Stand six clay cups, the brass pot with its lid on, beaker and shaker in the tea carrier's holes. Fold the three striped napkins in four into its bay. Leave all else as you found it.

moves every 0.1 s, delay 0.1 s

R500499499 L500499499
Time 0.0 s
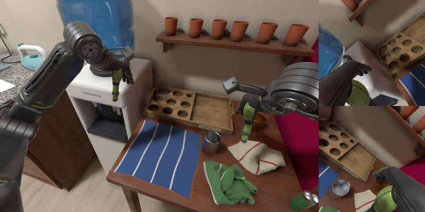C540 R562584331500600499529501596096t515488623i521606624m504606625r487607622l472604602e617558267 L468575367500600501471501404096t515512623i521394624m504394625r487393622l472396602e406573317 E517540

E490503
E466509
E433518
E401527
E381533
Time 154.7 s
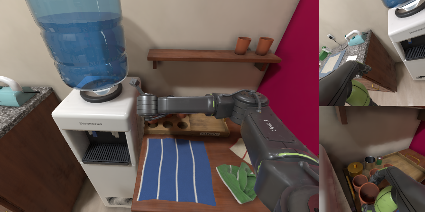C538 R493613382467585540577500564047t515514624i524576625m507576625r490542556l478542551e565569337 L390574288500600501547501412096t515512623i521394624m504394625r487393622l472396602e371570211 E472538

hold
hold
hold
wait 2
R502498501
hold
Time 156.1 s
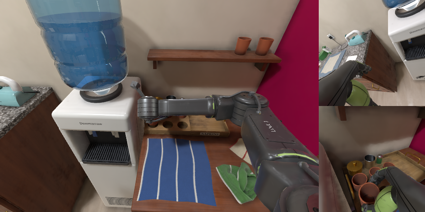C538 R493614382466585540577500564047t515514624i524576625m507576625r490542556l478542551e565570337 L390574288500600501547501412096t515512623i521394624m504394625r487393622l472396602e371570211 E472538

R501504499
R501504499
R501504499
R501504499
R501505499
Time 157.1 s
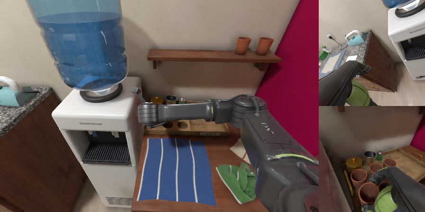C538 R493620381466585540577500564047t515514624i524576625m507576625r490542556l478542551e565572336 L390574288500600501547501412096t515512623i521394624m504394625r487393622l472396602e371570211 E472538

R501504500
R501504499
R501504499
R501503499
R501502499
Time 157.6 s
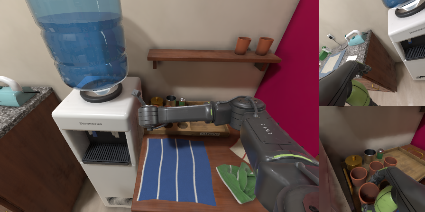C538 R493622382466585541577500564047t516514624i524576625m507576625r490542556l478542551e565574336 L390574288500600501547501412096t515512623i521394624m504394625r487393622l472396602e371570211 E472538

R501502499t500518497m499491497
hold
R501499499
hold
hold
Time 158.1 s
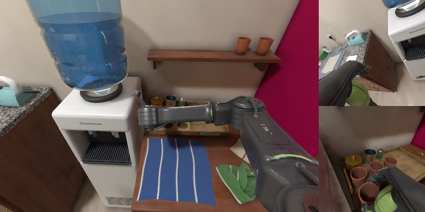C538 R493622381466585540577500564048t515514624i524577625m506576625r490542556l478542551e565574336 L390574288500600501547501412096t515512623i521394624m504394625r487393622l472396602e371570211 E472538

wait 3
Rt499511499i499495499m500495499
Rt500502500i500499500m500499500
Rt500498500i500502500m500502500
Rt500496500i500504500m500504500
Rt500494500i500507500m500508500r500499501l500499501
Ri500506500r500497503l500500503
Rt500499500r500498506l500499504
Rl501498506
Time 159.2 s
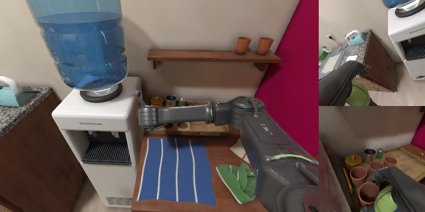C538 R493623381467585540577500564061t516508625i524584625m506584625r490540558l478542553e565574336 L390574288500600501547501412096t515512623i521394624m504394625r487393622l472396602e371570211 E472538

Rr500500503
Rr500500502l500500502
Rr500500502l500500502
Rr500500502
Rr500500502l501499502
Rr500500502
R500497499
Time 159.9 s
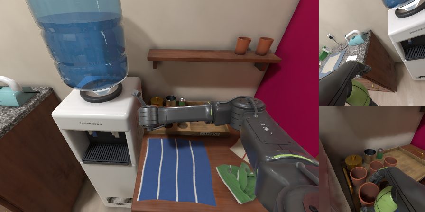C538 R493623381466585540577500564061t516509624i524585625m506584625r490540565l479539560e565574336 L390574288500600501547501412096t515512623i521394624m504394625r487393622l472396602e371570211 E472538

R500494499t499499500i500502500m500502500
R500489499
R502485499t500497500i500502500m500503500
R505481498500499500500t500498500
R509476498500497500500t500498500i500502500m500502500
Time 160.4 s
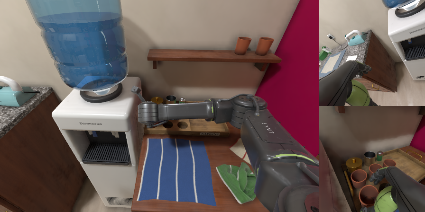C538 R494617381466585540576500564065t515507625i524587625m506587625r490540566l479539560e566571336 L390574288500600501547501412096t515512623i521394624m504394625r487393622l472396602e371570211 E472538

R515472497500496500500
R521471496500495501500t500498500m500501500
R525471496500493501500i500501500
R528470496500493500500i500501500m500501500
R529470496500493500500t500499500
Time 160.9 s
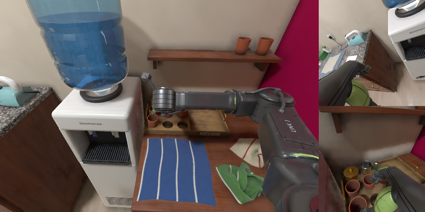C538 R504601379462585537569500572069t515505625i524589626m506589625r490540566l479539560e581563332 L390574288500600501547501412096t515512623i521394624m504394625r487393622l472396602e371570211 E472538

R528470498500494501500t500499500i500501500m500501500
R529471500501496501500
R530473503
R531475505501500501500
R532475507501502501500m500501500
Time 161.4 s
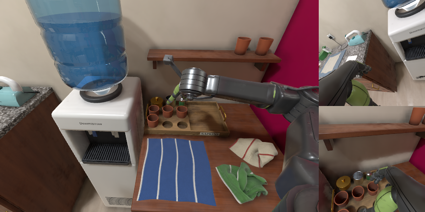C538 R520587381458584535565500576070t515504625i524589626m506589625r490540566l479539560e596558323 L390574288500600501547501412096t515512623i521394624m504394625r487393622l472396602e371570211 E472538

R532475507501503501500
R532475508501503501500
R532476508501503501500
R532476508501503502500
R531476507502503502500
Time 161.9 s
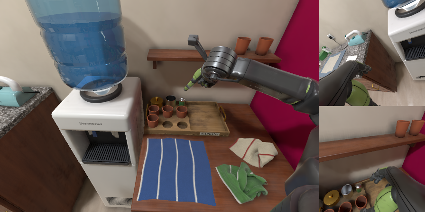C538 R537574386458582539569500573071t515504625i524589626m506590625r490540566l479539560e605555314 L390574288500600501547501412096t515512623i521394624m504394625r487393622l472396602e371570211 E472538

R531476507502503501500t500499500i500501500
R532475508501503501500
R532475508501503501500
R531475507502503501500
R531476507502503501500
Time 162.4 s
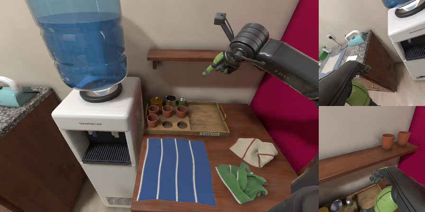C538 R554561390459580543572500569072t515504625i524590626m506590625r490540566l479539560e610554308 L390574288500600501547501412096t515512623i521394624m504394625r487393622l472396602e371570211 E472538

R531476508501503501500
R532476509501504501500
R531477511500505500500
R530478513499506500500
R529480515498507499500
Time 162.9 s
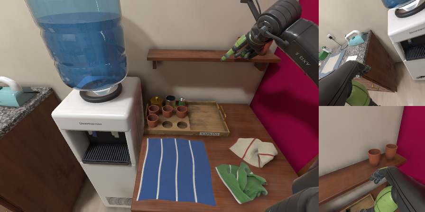C538 R571549397461580546578501563072t515504625i524590626m506590625r490540566l479539560e610553308 L390574288499600501547501412096t515512623i521394624m504394625r487393622l472396602e371570211 E472538

R529481516498508498500
R529480517498509498500e487489514
R529480517498509498500e486488515
R529480517498509498500
R526484518498508498500
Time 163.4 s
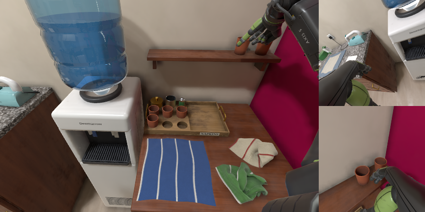C538 R587540407471583547586501550072t515504625i524590626m506590625r490540566l479539560e603548316 L390574288499600501547501412096t515512623i521394624m504394625r487393622l472396602e371570211 E472538

R521487519499506498500
R513492521499504498500
R505497522500503499500
R500501522500502499500i500499500
R498502520
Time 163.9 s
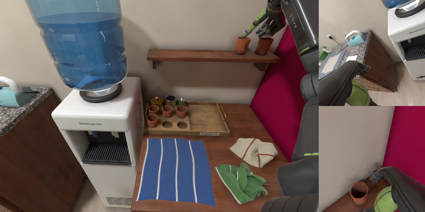C538 R594537419476585547590501544072t515504625i524590626m506590625r490540566l479539560e593542324 L390575288499600501547501412096t515512623i521394624m504394625r487393622l472396602e371570211 E472538

R497502517
R498501511
R499500506
hold
hold
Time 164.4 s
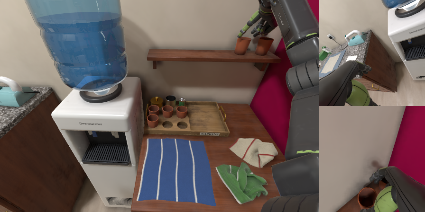C538 R593538425477585547590500544071t515503625i524590626m506590625r490540566l479539560e588540327 L390574288499600501547501412096t515512623i521394624m504394625r487393622l472396602e371570211 E472538

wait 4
R498498498
hold
hold
R499499498
hold
hold
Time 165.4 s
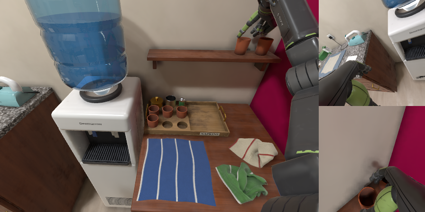C538 R593538424477585547590500544071t515503625i524589626m506590625r490540566l479539560e588540327 L390574288499600501547501412096t515512623i521394624m504394625r487393622l472396602e371570211 E472538

R500499499
R500501499t500501500i500499500m500499500
R499504499t500504500i500498500m500498500l500500499
R499507500t500501500
R499509500t500503500i500498500m500498500
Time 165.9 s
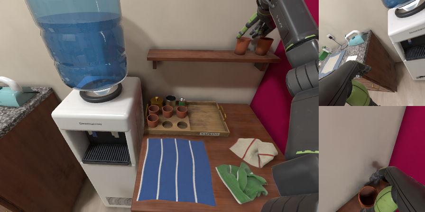C538 R592541425477585547590500544068t515506625i524588626m506589625r490540566l479539559e588542326 L390574288499600501547501412096t515512623i521394624m504394625r487393622l472396602e371570211 E472538

R500510499t500501500i500499500
R500507499t500504500i500498500m500498500
R499504499t500500499i499500500m500499500l500500501
Rt500499500i500501500
Ri500501500
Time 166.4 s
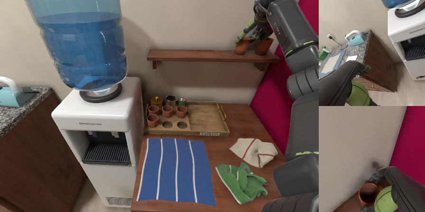C538 R592545425477585547590500544066t515506624i524587626m506587625r490540566l479539560e590544326 L390574288499600501547501412096t515512623i521394624m504394625r487393622l472396602e371570211 E472538

R500498498
hold
Rt500503500i500497500m500497500
Rt500505500i500495500m500495500
hold
Rt500504500i500495500m500495500
Rt500504500i500495500m500495500
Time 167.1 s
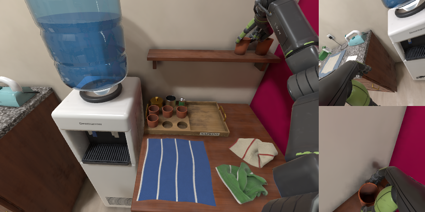C538 R593545425477585547590500544056t515511625i524582626m506582625r490540566l479539560e590544326 L390574288499600501547501412096t515512623i521394624m504394625r487393622l472396602e371570211 E472538

Rt500504500i500495500m500495500
Rt500504500i500495500m500495500
Rt500499500i500495500m500495500
Rt500502500i500499500m500499500
Rt500510499i500497499m500498499r500501498l500500498
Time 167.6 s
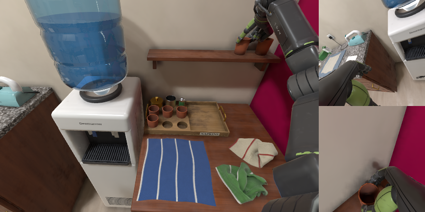C538 R593545425477585547590500544049t515512625i524576626m506576625r490540566l479539560e590544326 L390574288499600501547501412096t515512623i521394624m504394625r487393622l472396602e371570211 E472538

Rt501518498i499495499m500496499r500500497l501500497
Rt501519497i499492499m500493498r500500497
Rt501518497i499490499m500491498r500500497l501501497
Ri499489499m500490498r500500497
Rr500500497l500500498
Rr500500497l500500498
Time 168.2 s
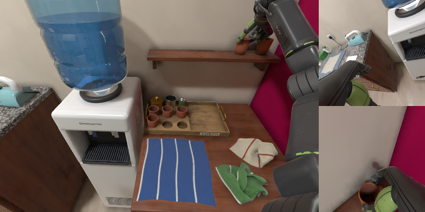C538 R592545425477585547590500544046t515515624i523576626m506576625r490540561l479540555e590544326 L390574288499600501547501412096t515512623i521394624m504394625r487393622l472396602e371570211 E472538

hold
Rt502518497r500501497l500501498
R500497498
R499495497
R498492493r499501499l500501498
R497490488501499500500
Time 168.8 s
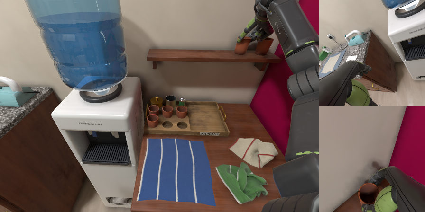C538 R592543424477585547590500544046t515515624i523576626m506576625r490541557l479541552e590544325 L390574288499600501547501412096t515512623i521394624m504394625r487393622l472396602e371570211 E472538

R496491482501497500500
R493493476500495500500r500502499
R492496470500494500500
R490498466500493500500
R489500464500492500500
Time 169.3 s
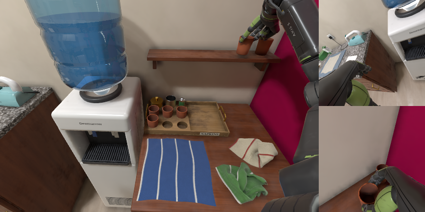C538 R589541411473585546586500551046t515515624i523576626m506576625r490543556l478542551e600547318 L390574288499600501547501412096t515512623i521394624m504394625r487393622l472396602e371570211 E472538

R488501464500492500500
R485503467500493500500
R482506472499494501500
R478511477499495501500
R474516482500495500500
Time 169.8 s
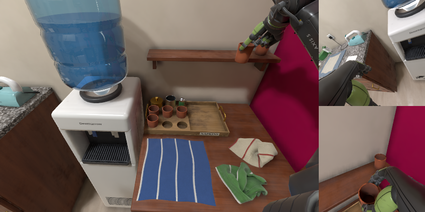C538 R580544396467584543579500561046t515515624i523576626m506576625r490543556l478542551e609551309 L390574288499600501547501412096t515512623i521394624m504394625r487393622l472396602e371570211 E472538

R470520485500496500500
R468521487499497500500
R467522489499497500500
R468522489500497500500
R468522489
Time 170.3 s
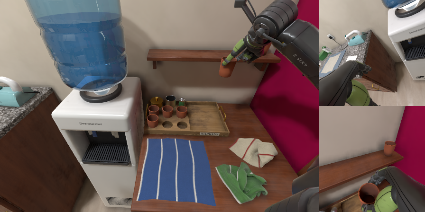C538 R563557389465585540575499566046t515515624i523576626m506576625r490543556l478542551e611553307 L390574288499600501547501412096t515512623i521394624m504394625r487393622l472396602e371570211 E472538

R468522489500498500500
R468522489500497500500
R468522488500497500500
R468523488500497500500
R468522489500497500500
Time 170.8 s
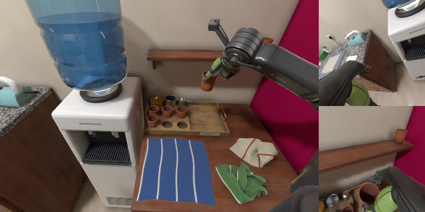C538 R546570383464585539572499569046t515515624i523576626m506576625r490543556l478542551e608555311 L390574288499600501547501412096t515512623i521394624m504394625r487393622l472396602e371570211 E472538

R468522490
R469523490499498500500e487501514 Le500499500
R469524492
R470524495500500500500
R470527498500502500500
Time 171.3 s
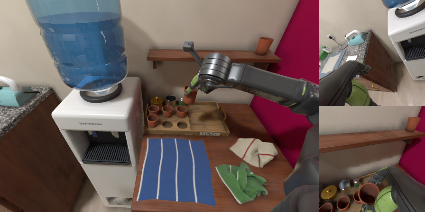C538 R529583379463585538571500571046t515515624i523576626m506576625r490543556l478542551e600556319 L390574288500600501547501412096t515512623i521394624m504394625r487393622l472396602e371570211 E472538

R471528501500503500500
R472528503500504500500
R473528503500504500500
R477527502500504500500
R481526502501503500500
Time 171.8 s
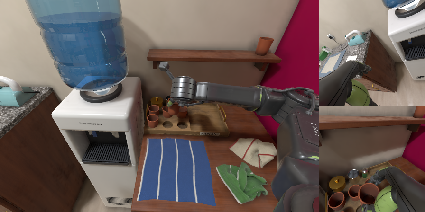C538 R514599380465585540575500566046t515515624i523576626m506576625r490543556l478542551e586563329 L390574288500600501547501412096t515512623i521394624m504394625r487393622l472396602e371570211 E472538

R488525501
R494523500500501500500
R498520499
R499516499
R500512499
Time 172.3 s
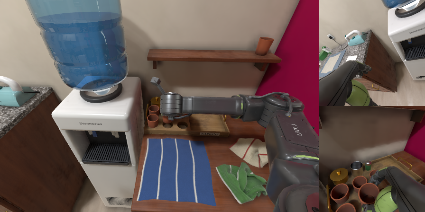C538 R510611381466585541577500564046t515515624i523576626m506576625r490543556l478542551e582568331 L390574288500600501547501412096t515512623i521394624m504394625r487393622l472396602e371570211 E472538

R500507500
R501503500
R501501499
R501499499
hold
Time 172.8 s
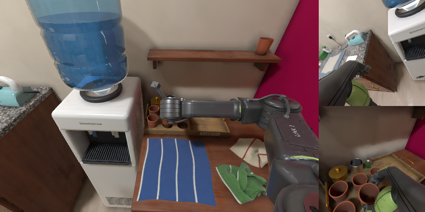C538 R510614381466585541577500564046t515515624i523576626m506576625r490543556l478542551e582569331 L390574288500600501547501412096t515512623i521394624m504394625r487393622l472396602e371570211 E472538

hold
hold
hold
R501499500
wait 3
R501499499
R502500498
R502501497
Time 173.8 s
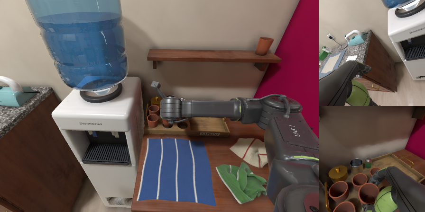C538 R511614381466585541577500564046t515515624i523576626m506576625r490543556l478542551e582569331 L390574288500600501547501412096t515512623i521394624m504394625r487393622l472396602e371570211 E472538

R501502498
R501503499
R501504499
R501505499
R500505499
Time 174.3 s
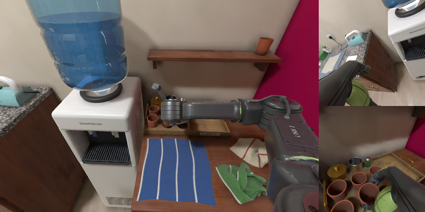C538 R511616381466585541577500564046t515515624i523576626m506576625r490543556l478542551e582570330 L390574288500600501547501412096t515512623i521394624m504394625r487393622l472396602e371570211 E472538

R500504499
R500504499
R500505499t500518497i500491498
R500505499
R501504500
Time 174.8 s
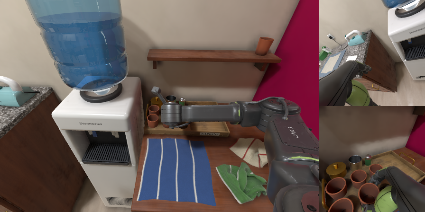C538 R511619381466585541577500564046t515515624i524576626m506576625r490543556l478542551e582571330 L390574288500600501547501412096t515512623i521394624m504394625r487393622l472396602e371570211 E472538

R501504500
R501504499
R500505499
R500504499
R501503499t502518497
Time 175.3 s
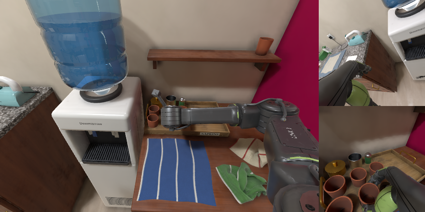C538 R511622381466585541577500564046t514515624i524576625m506576625r490543556l478542551e582572330 L390574288500600501547501412096t515512623i521394624m504394625r487393622l472396602e371570211 E472538

R501503499
hold
R500499499
hold
hold
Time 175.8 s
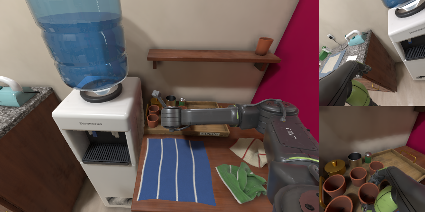C538 R511622381466585541577500564046t516515624i524576625m506576625r490543556l478542551e582572330 L390574288500600501547501412096t515512623i521394624m504394625r487393622l472396602e371570211 E472538

hold
R501499499
hold
Rt500509499i499495500m500495499
Rt500501500i500500501m500499500
Rt500498500i500502500m500502500
Rt500496500i500504500m500504500
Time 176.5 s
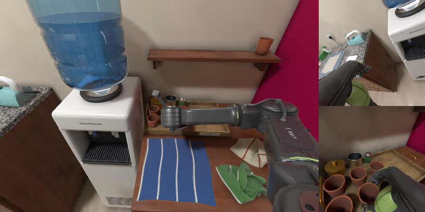C538 R511622381466585541577500564049t516513624i524578626m506577626r490543556l478542551e582572330 L390574288500600501547501412096t515512623i521394624m504394625r487393622l472396602e371570211 E472538

Rt500494500i500507499m500509500r500499502l500499501
Rm500507500r500500504l500498505
Rt499498500r500499504l500499504
Rr500497504l501498504
Rr500497504l501499504
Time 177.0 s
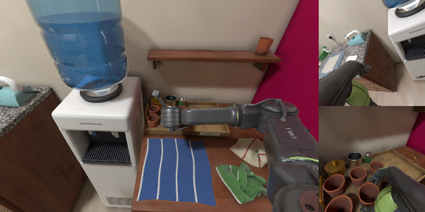C538 R511622381466585541577500564062t515508624i524585625m507585625r490541561l478540555e582572330 L390574288500600501547501412096t515512623i521394624m504394625r487393622l472396602e371570211 E472538

Rt500501500i499500500r500499505l501500504
hold
Rr500500502
Rr500500501l500500501
R500498499
R500497499
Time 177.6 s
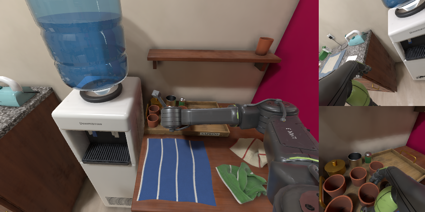C538 R511622381466585541577500564061t515509624i523585625m507585625r490540566l479539560e582572330 L390574288500600501547501412096t515512623i521394624m504394625r487393622l472396602e371570211 E472538

R500493499t500499500i500501500m500501500
R500489499
R502483498t500497500i500503500m500502500
R506478498m500502500
R511474497500499500500m500502500
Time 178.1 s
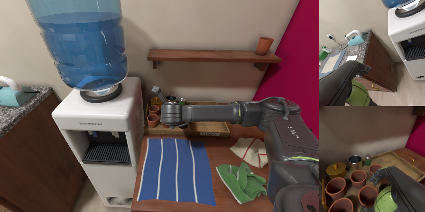C538 R512616380466585541577500564065t515507624i523587625m507587625r490540566l479539560e583570330 L390574288500600501547501412096t515512623i521394624m504394625r487393622l472396602e371570211 E472538

R517473496500498500500
R523471496500497500500t500498500i500501500m500502500
R527470496500496501500
R529470496500497501500i500502500
R529470496500497500500
